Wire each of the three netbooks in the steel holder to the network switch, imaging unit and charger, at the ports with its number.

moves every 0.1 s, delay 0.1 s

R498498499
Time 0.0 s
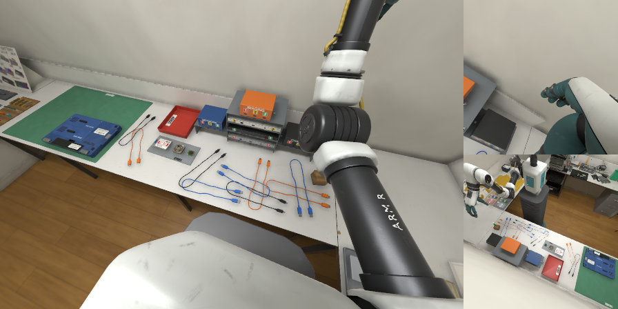C556 R575541366500600500535500594096t515488623i521606624m504606625r487607622l472604602e548556302 E520555

Rm500498500
Ri498500500m500481499r500489501l500498501
Ri496500500m500456485r500458494l502476507
Ri495500500m502445462r502437467l506446496
Rm502460457r503450448l507440468
Ri498500500m502483470l505463455
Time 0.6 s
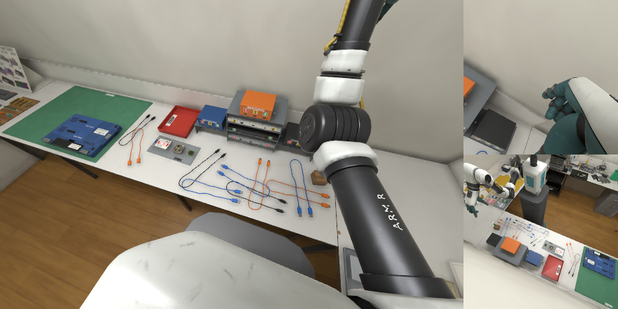C556 R575541366500600500535500594076t515488623i517605624m505552599r489549602l476561605e548556302 E520555

Rl501489465
Rm500499494l500500486
Rm500500495r500501495l500501494
E492499
Rr500500498 E470497
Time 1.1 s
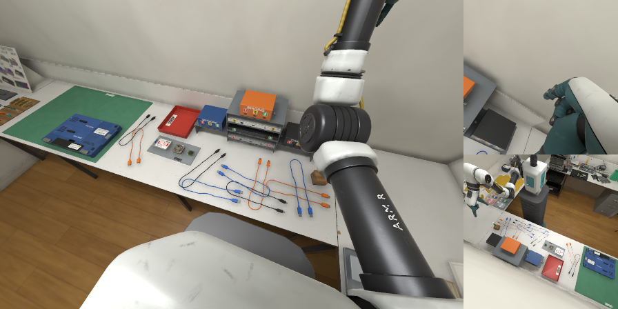C556 R575541366500600500535500594072t515488623i515605624m506543576r490539569l478538562e548556302 E520555

Rr500500499 E439494
E405490
E375487
E355485
E345484
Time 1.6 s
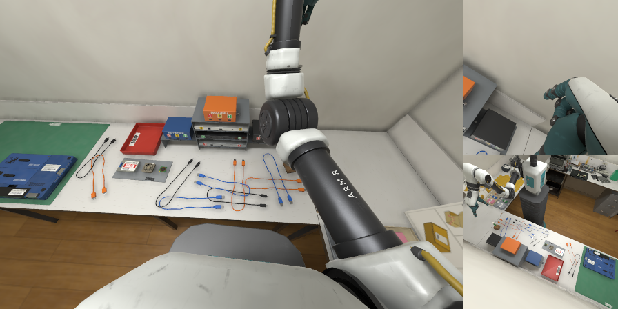C554 R528541382500600500503500600072t515488623i515606624m506543574r490540566l479539560e523557313 E502553

E348484
E363486
E388488
E422492
hold
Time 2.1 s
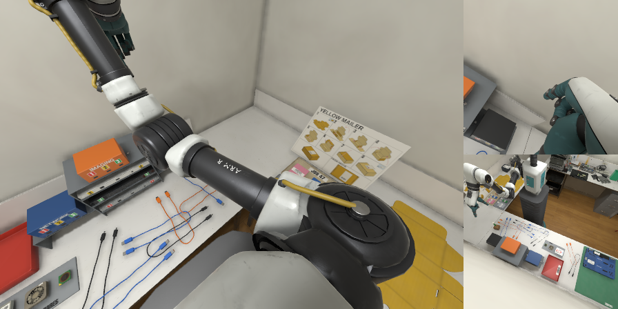C549 R417543360500600500434500575072t515488623i515606624m506543574r490540566l479539560e460558306 E459549

hold
hold
hold
hold
hold
hold
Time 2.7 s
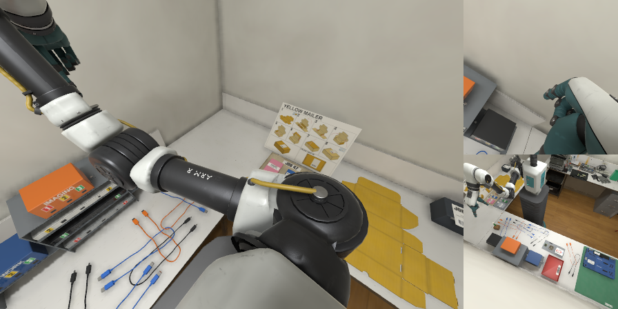C548 R399543346500600500424500565072t515488623i515606624m506543574r490540566l479539560e449558299 E450548

R502506502499503501500t500510502i500490502
R505514507498507502500t500512501i500489501
R510525515497512503500t500513501i500486501
R514531521497516504500t500511500i500489500
R519534523497518505500t500511500i500488500
R523532522499519506500t500511500i500489500
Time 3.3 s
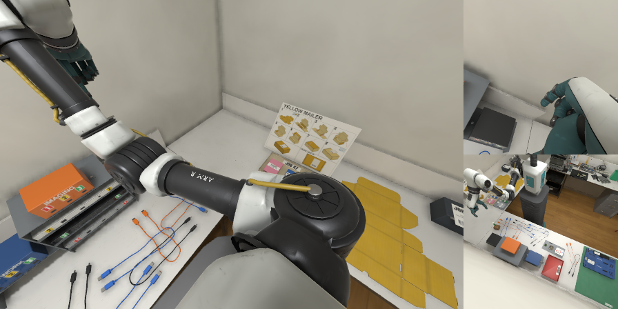C548 R402553352496600496434500576048t515503625i515589626m506543574r490540566l479539560e452567301 E450548

R527531520501519506500t500510500i500488500
R528530518501519506500t500510500i500488500
R530528514501518506500t500509500i500489500
R531527512502518506500t500509500i500495500
R533528509502519506500t500502499i500495499
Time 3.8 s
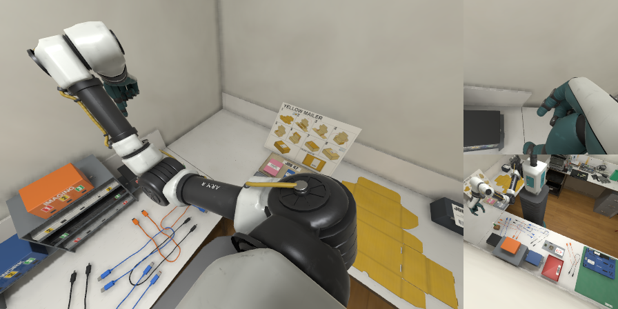C548 R416571363482598500466494594021t515520625i516569626m506543574r490540566l479539560e461590301 E450548

R534529507501519506500t501517495i502480494m500500498r500501498l500500498
R535529504500519505500t500505499i500495499m500501500r500500499l501500500
R535529503500519505500t501519495i502485495m500500498r500500498l500500498
R536530501500519505500t499495502i498510503m500500501r500500501l500500501
R537530500499518504500
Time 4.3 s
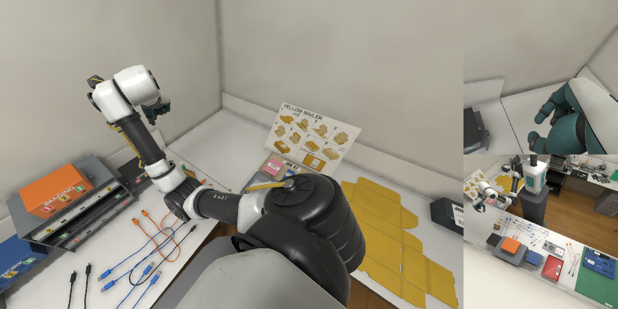C548 R432585367474596508497491600002t516533622i517557623m506544573r490540565l479539559e470604298 E450548

R539531499499519504500
R540531498500519504500
R542532497500519504500
R542532496500519504500i500501500
R543531496501519504500
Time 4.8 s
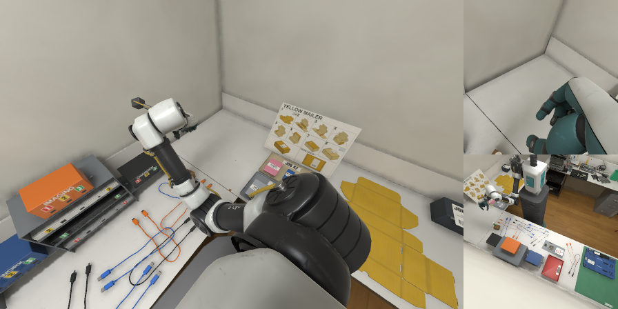C548 R454603367470594518533493594013t515527624i515566625m506544574r490540566l478539560e490622292 E450548

R544531495502519503500
R545531494502519503500
R545531493502520503500
R544531492502520503500
R542530491503519503500
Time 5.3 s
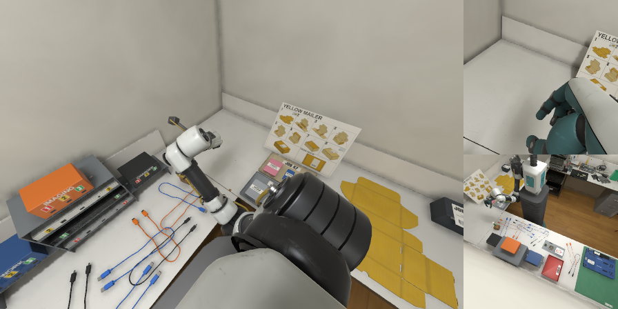C548 R474618366472591530561493579014t515526624i515566625m506544574r490540566l478539560e509631286 E450548

R540529490503519504500
R538529488503519504500
R535529487503519504500
R533528486503519503500
R530527485503519503500
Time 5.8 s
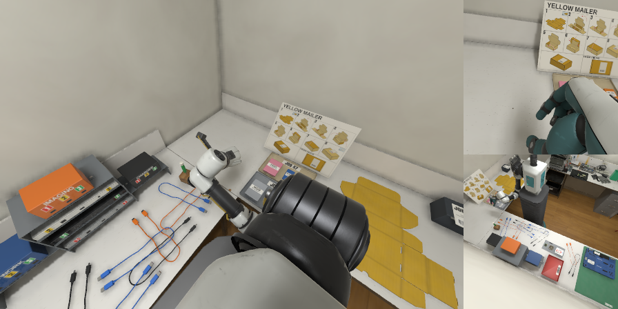C548 R495634361477587543584495554014t515526624i515566625m506544574r490540566l478539560e532634277 E450548

R527526484503519503500
R525525482503519503500
R524524481503520503500
R524521479505519503500
R524518479506518502500
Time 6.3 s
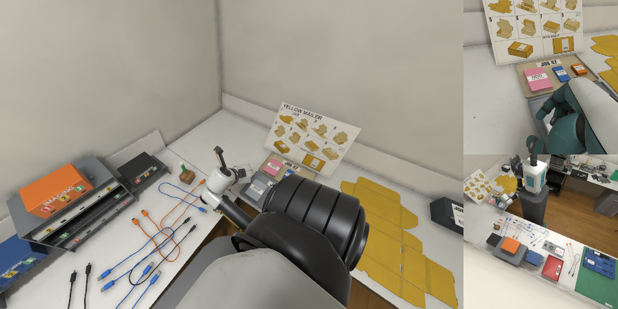C548 R510647353489584554597498523014t515526624i515566625m506544574r490540566l478539560e542633267 E450548

R523511481506515502500
R520505485506512501500
R512501491
hold
hold
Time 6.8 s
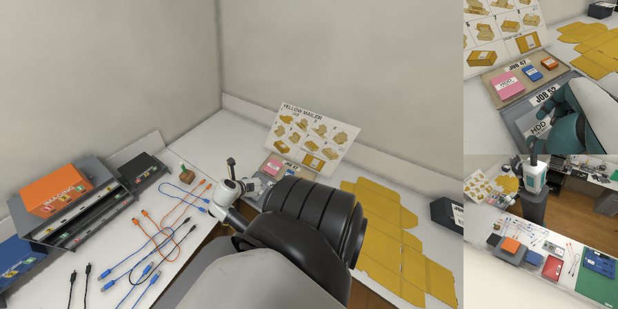C548 R521653346500578563600500500014t515526624i515566625m506544574r490540566l478539560e548631258 E450548

hold
hold
hold
R498498500
hold
R498498500500501500500
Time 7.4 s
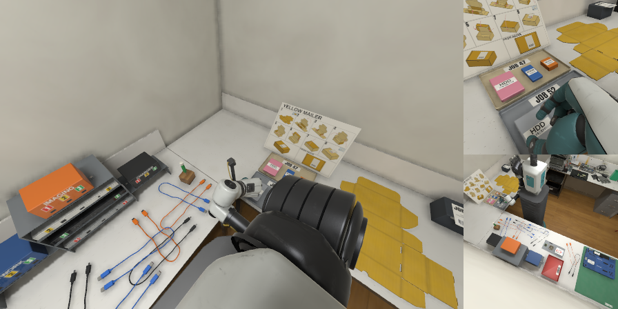C548 R521653346500578563600500500014t515526624i515566625m506544574r490540566l478539560e548631258 E450548

hold
hold
hold
B500505502
B500514505
B499525510
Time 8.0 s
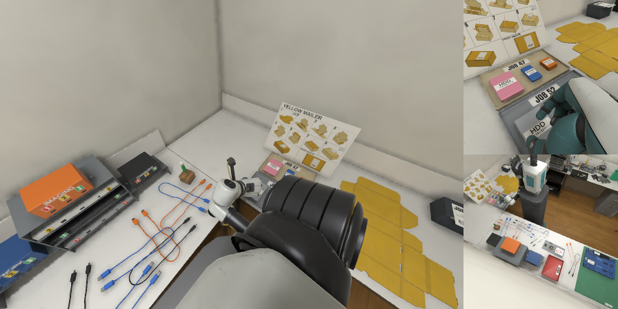C548 R521653345501578563600500499014t515526624i515566625m506544574r490540566l478539560e547631258 E450548

R495497496 B499535514
B499544517
B498552520
B498557522
B498560523
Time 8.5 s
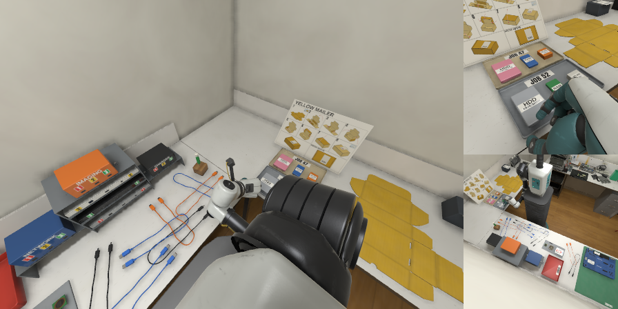C548 R520653345501578563600500499014t515526624i515566625m506544574r490540566l478539560e546631257 E450548

B498563524
B497563525
B497562524
B497559523
B498554521
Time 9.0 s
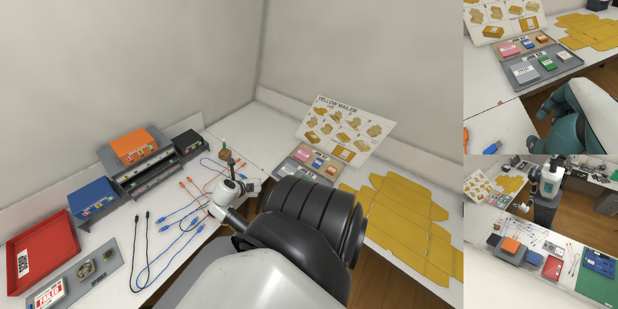C548 R521653346501578563600500499014t515526624i515566625m506544574r490540566l478539560e547631259 E450548

B498547518
B499539515
B499529511
B500519508
B500509504
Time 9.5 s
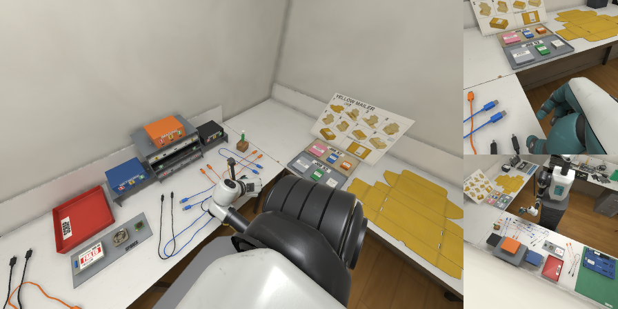C548 R522653346501578563600500499014t515526624i515566625m506544574r490540566l478539560e548631260 E450548

B501507503
B502514505
B505527510
B507539514
B508550518
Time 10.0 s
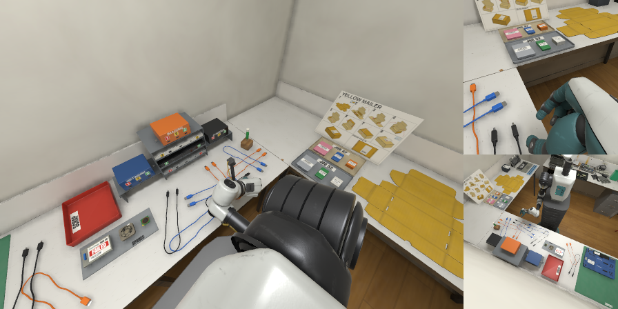C549 R520653345500578562600500499014t515526624i515566625m506544574r490540566l478539560e544631256 E450548

B509558521
B510564523
B511567525
B511568525
B511567525
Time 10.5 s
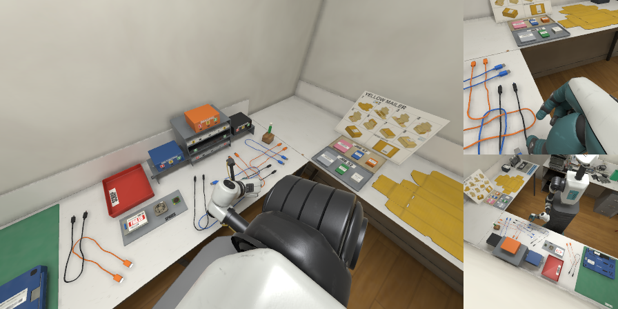C548 R521653345501578563600500499014t515526624i515566625m506544574r490540566l478539560e547631258 E450548

B510563523
B509558522
B508550519
B507541515
B505529510
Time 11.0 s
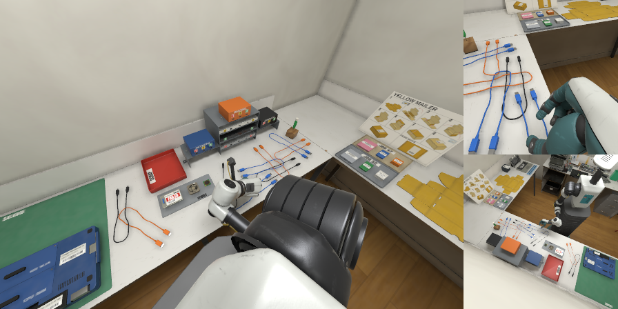C548 R522653346501578563600500499014t515526624i515566625m506544574r490540566l478539560e548631260 E450548

B503517506
hold
hold
hold
hold
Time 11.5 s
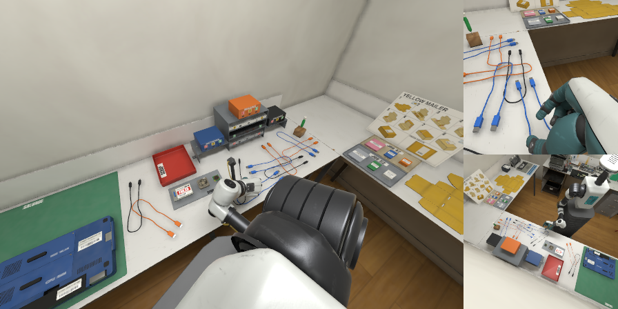C548 R522653346501578563600500499014t515526624i515566625m506544574r490540566l478539560e548631260 E450548

hold
hold
hold
hold
hold
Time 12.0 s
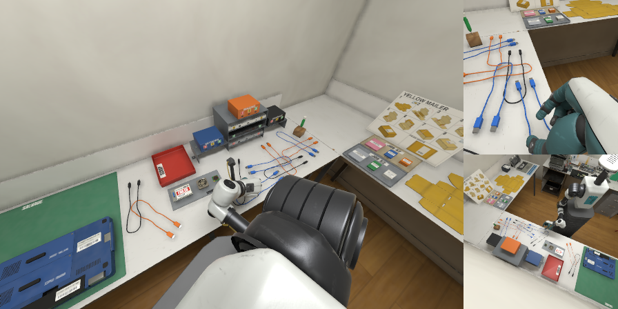C548 R521653346501578563600500499014t515526624i515566625m506544574r490540566l478539560e547631259 E450548

R496500503500497500500t500498500i500503500
R491500505499492500500
R485501508499487500500
R481501511498484499500
R482501511498484499500
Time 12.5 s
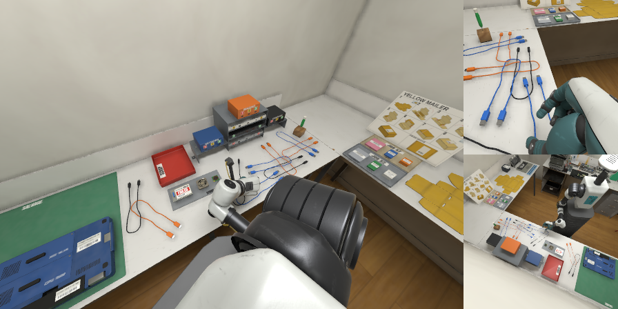C548 R518653348494578562600500509017t515525624i515569625m506544574r490540566l478539560e547631258 E450548

R485500509499487500500
R491500505500492500500
hold
hold
hold
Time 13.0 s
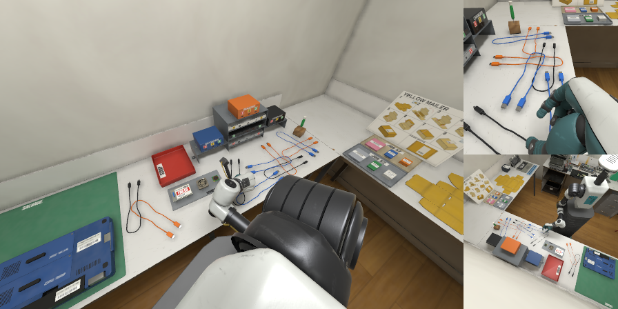C548 R512654351484580558596500527017t515525624i515569625m506544574r490540566l478539560e548631259 E450548

hold
B500500499
B501497491
B504492477
B506486460
B508480445
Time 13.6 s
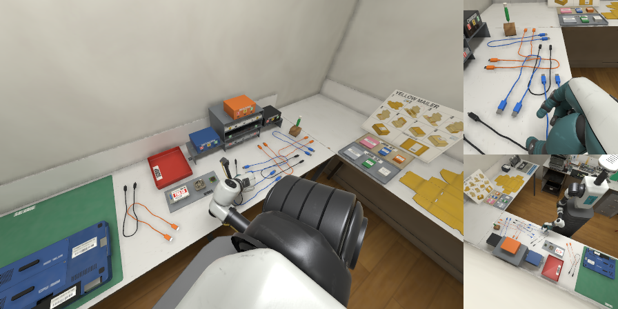C548 R512654352484579559596500527017t515525624i515569625m506544574r490540566l478539560e548631260 E450548

B509476434
B510474428
B510475427
B509476431
B508479439
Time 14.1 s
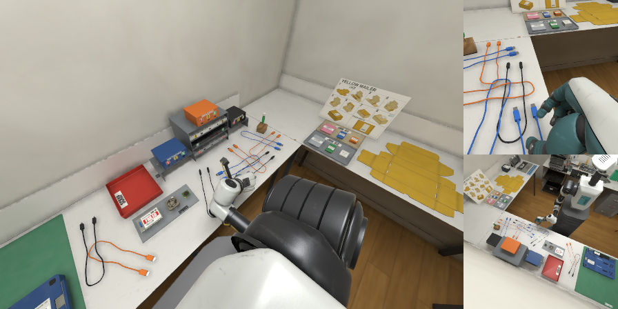C548 R512654351484580558596500527017t515525624i515569625m506544574r490540566l478539560e547631259 E450548

B507482451
B505488466
B502494483
hold
hold
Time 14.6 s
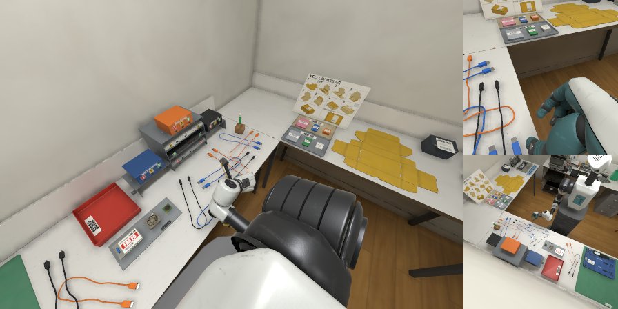C548 R511654350484580558596500527017t515525624i515569625m506544574r490540566l478539560e547631258 E450548

hold
hold
hold
R493503508500497500500
R486506515500494500500
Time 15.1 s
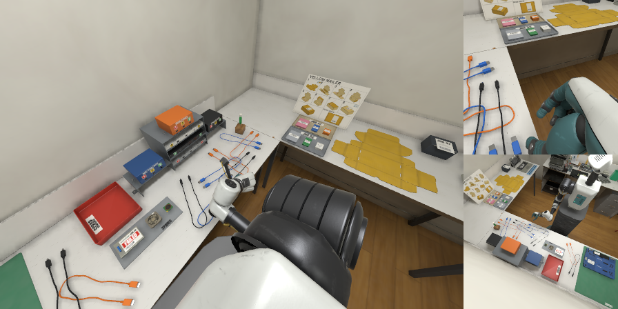C548 R512654351484580558596500527017t515525624i515569625m506544574r490540566l478539560e548631259 E450548

R477509527500490499500
R471510538500486499500
R469509544501485500500
R470508546501485500500
R471507546500485500500
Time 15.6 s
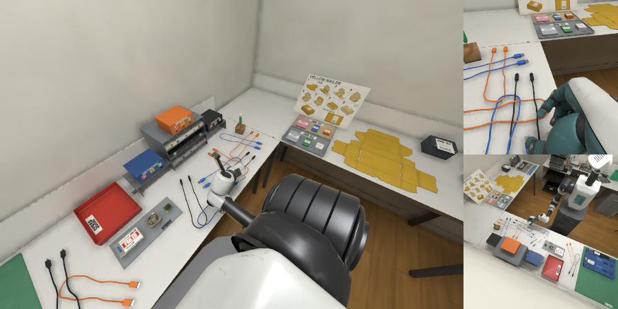C548 R499660368472579554589499546017t515525624i515569625m506544574r490540566l478539560e544632271 E450548

R472507547500484501500
R473507547500484501500
R474508547500484501500
R473510547500484501500
R474512545501485501500
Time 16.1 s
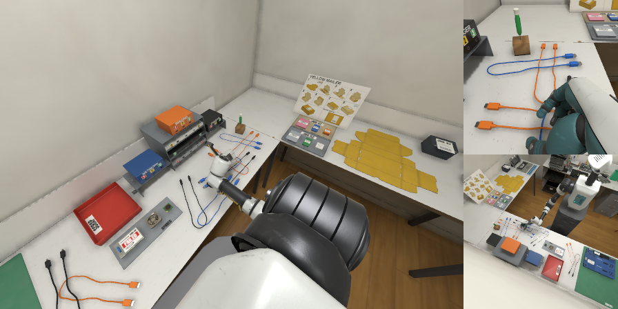C548 R485664392458579544573500569017t515525624i515569625m506544574r490540566l478539560e538631289 E450548

R479514535501488501500
R485515524501492501500
R491514513501496501500
R494512505501498501500
hold
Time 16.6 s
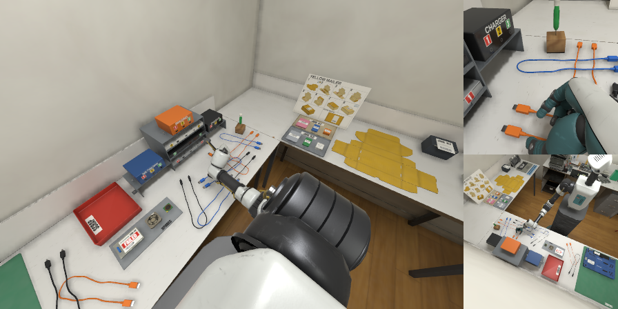C548 R477672406451578538561500579017t515525624i515569625m506544574r490540566l478539560e529627300 E450548

R499501499
hold
R500499499
R499499500
R494504504500499500500
R489509509500498500500
R486513512500498500500
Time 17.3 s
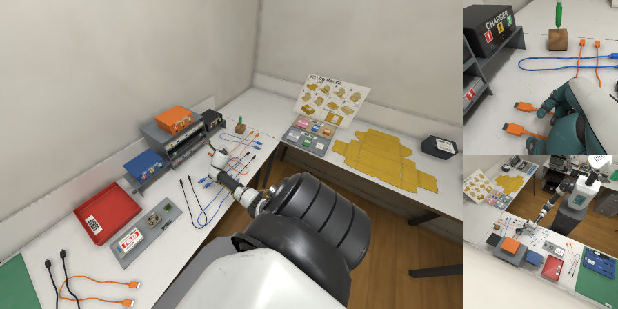C548 R475675407450578538560500580017t515525624i515569625m506544574r490540566l478539560e526627301 E450548

R486513512500498500500
R489512509
R492510506
R495506503
R498502501
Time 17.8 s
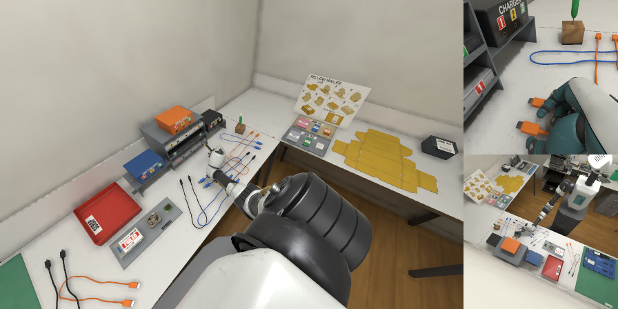C548 R470682413449578536558500581017t515525624i515569625m506544574r490540566l478539560e516624306 E450548

hold
hold
R500498499
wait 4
R501497498
R502497497
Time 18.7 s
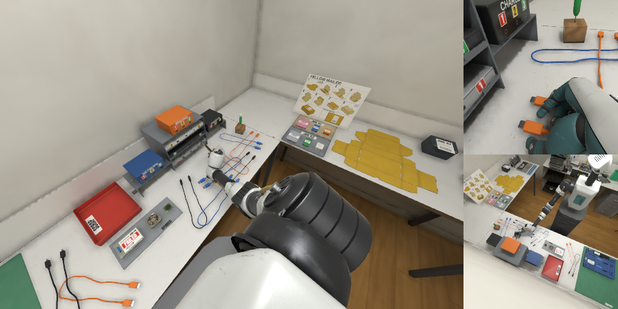C548 R469683413449578536558500581017t515525624i515569625m506544574r490540566l478539560e515623307 E450548

hold
hold
hold
R500499499
R500500499
hold
